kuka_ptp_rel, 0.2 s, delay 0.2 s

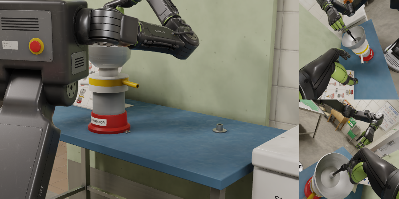R joints 72 37 -37 103 103 -87 -21, 431 -85 397, 3 22 -98, 9 97 22, 0, tips 21 45 81, 18 45 123, 6 43 75, -10 40 66, -22 39 60. L joints 98 40 -71 79 119 -88 -43, 491 142 396, -1 0 -100, 0 100 0, 78, tips 15 -1 125, 24 -94 126, 6 -94 126, -10 -40 66, -21 -39 60. Torso joints 433. Base. Camera -1244 -705 524, 94 26 -22, 27 -96 1

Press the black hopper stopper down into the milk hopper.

R: PTP_REL {A1 -1.05, A2 0.28, A3 -0.13, A4 0.51, A5 -0.44, A6 0.59, A7 -0.46}
L: GRIP(78.2)
